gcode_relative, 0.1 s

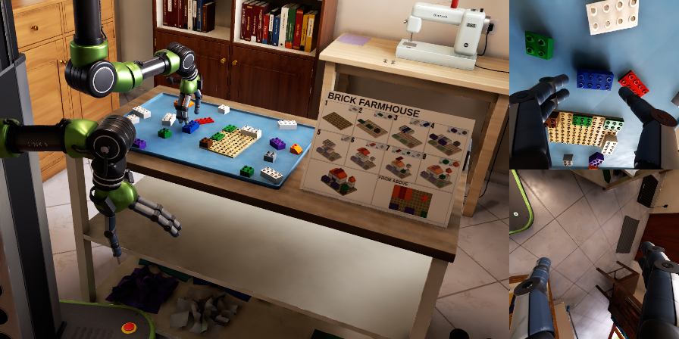R 307 -227 122, 52 -2 -86, 86 -3 52, 126, tips 0 -75 146, 12 74 147, -12 74 147. L 276 561 62, 1 0 -100, 34 94 0, 73, tips 0 45 145, 12 -44 146, -12 -44 146. Base. Camera 540 -1130 817, -2 87 -49, 100 6 7

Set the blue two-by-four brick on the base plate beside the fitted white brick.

T2 G91 G1 X-0.3 Y-0.1 Z-8.3 A0.0 B0.0 C-0.3 S72.9
